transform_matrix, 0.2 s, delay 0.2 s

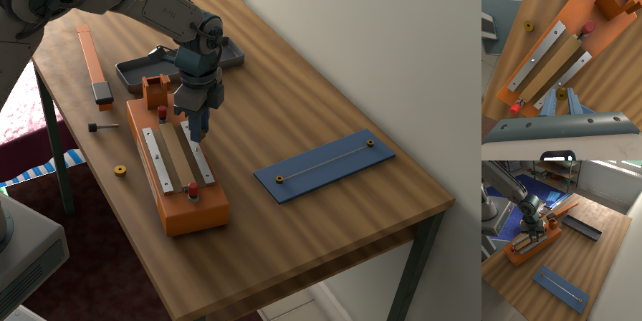R 457 -228 117, 1 0 -100, 99 14 1, 21. Base. Camera -326 -757 909, 64 36 -68, 52 -86 4
matrix: -0.143 0.990 0.013 0.457 0.990 0.143 -0.005 -0.228 -0.007 0.012 -1.000 0.117; gripper: 0.021
base: 0.000 0.000 0.000

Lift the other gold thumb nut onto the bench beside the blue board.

matrix: 0.138 0.990 0.005 0.500 0.990 -0.138 -0.002 -0.261 -0.001 0.006 -1.000 0.078; gripper: 0.000
